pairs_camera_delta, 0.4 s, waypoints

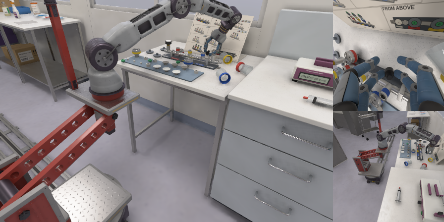R 280 -396 1308, -39 58 71, 80 60 -6, 38, tips 19 -27 147, 18 27 147, -18 19 148, -18 -16 148. Base. Camera 1316, 0 -83 -55

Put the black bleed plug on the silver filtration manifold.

position x=-48 y=-32 z=+36 rotation rx=+39.3 ry=-24.2 rz=-17.8 grip=-1 thumb thumb_x=+0 thumb_y=+0 thumb_z=-1 middle middle_x=+0 middle_y=-8 middle_z=-2 ring ring_x=+0 ring_y=+9 ring_z=-3 | base forward=+0 left=+0 turn_left=+0.0
